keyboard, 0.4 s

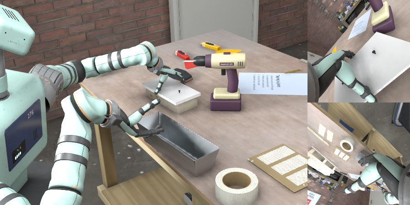R -30 537 971, 91 -11 41, 2 97 22, 78, tips 13 -6 104, 18 85 105, 4 85 105. L 9 774 1608, 0 100 0, -83 0 -57, 81, tips 13 28 92, 18 -104 95, 3 -104 96. Camera 823, -3 46 89, 100 7 0

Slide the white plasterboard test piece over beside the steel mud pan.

L> a4 f1 s14
